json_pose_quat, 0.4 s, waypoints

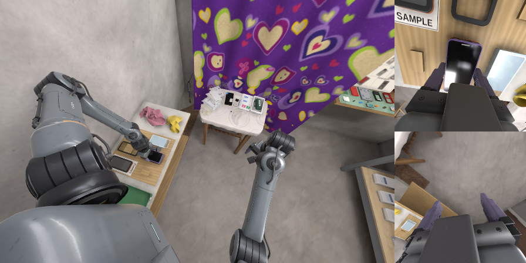R 535 19 286, 0 0 -100, 0 -100 0, 94. L 121 471 53, -3 4 -100, 82 57 0, 70. Base. Camera 200 51 911, 29 37 -88, 79 -61 0
{"right": {"position": [0.535, 0.019, 0.286], "rotation": [0.000, 1.000, 0.000, 0.000], "gripper": 0.094}, "left": {"position": [0.121, 0.471, 0.053], "rotation": [0.020, -0.464, -0.885, -0.010], "gripper": 0.070}, "base": [0.000, 0.000, 0.000]}

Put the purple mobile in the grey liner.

{"left": {"position": [0.122, 0.471, 0.044], "rotation": [0.021, -0.463, -0.886, -0.010], "gripper": 0.067}}
